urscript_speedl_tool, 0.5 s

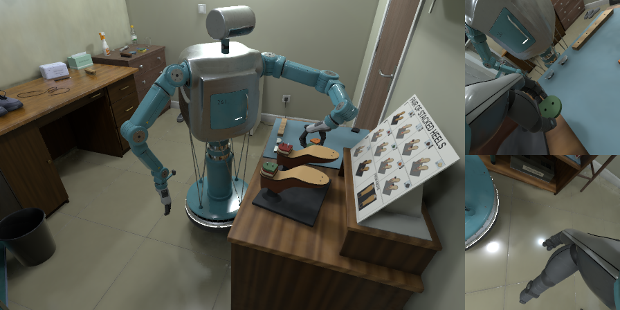R -375 1051 1094, -34 86 38, 42 50 -76, 96, tips 15 -12 123, 21 106 124, 4 106 125. L 366 632 1036, 1 100 -1, 93 -1 -37, 44, tips 15 -17 124, 24 -77 125, 7 -76 125. Base. Camera 1476, 0 55 83, 100 -1 0

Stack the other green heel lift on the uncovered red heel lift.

speedl(in_tool([0.000, 0.000, 0.000, 0.00, 0.00, 0.00]), a=5) # right
rq_move(0) # right
set_thumb([0.000, 0.000, 0.000]) # right
set_index([0.000, 0.000, 0.000]) # right
set_middle([0.000, 0.000, 0.000]) # right
speedl(in_tool([-0.076, -0.039, -0.168, 0.01, 0.01, -1.26]), a=5) # left
rq_move(176) # left
set_thumb([0.000, 0.000, 0.000]) # left
set_index([0.000, 0.000, 0.000]) # left
set_middle([0.000, 0.000, 0.000]) # left
set_base([0.000, 0.000, 0.000])
